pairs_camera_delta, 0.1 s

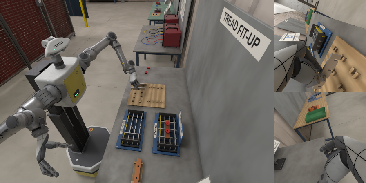R -330 305 644, 80 51 32, -34 81 -47, 104, tips 9 -10 133, 25 112 135, 7 113 135, -11 113 131. L 9 -35 1366, 55 72 42, 18 -59 79, 0, tips 17 -44 134, 18 -58 136, 7 -47 71, -11 -45 63. Base. Camera 959, -3 -75 -66

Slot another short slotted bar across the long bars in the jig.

R: position x=+1 y=+1 z=+0 | L: position x=-5 y=+27 z=-46 rotation rx=+0.0 ry=-0.1 rz=+0.2 thumb thumb_x=+5 thumb_y=-33 thumb_z=-16 index index_x=+6 index_y=+34 index_z=-18 middle middle_x=+0 middle_y=+0 middle_z=-2 ring ring_x=+0 ring_y=-1 ring_z=-2 | base forward=+0 left=+0 turn_left=+0.0
